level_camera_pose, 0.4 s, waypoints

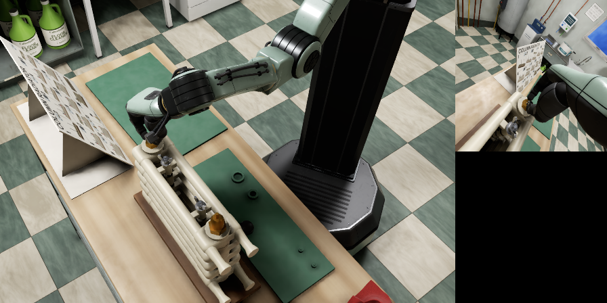R -178 860 703, -4 100 3, -74 -5 67, 0, tips 14 43 146, 22 71 148, 8 54 76, -14 51 68. Base. Camera 1126, 0 79 61, 100 0 0
R455715426496600503426495567000t500500500i500500500m500500500r500500500 B500500500

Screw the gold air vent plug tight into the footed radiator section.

R455717425497600503426496567024t507481503i498517502m500498512r501496512
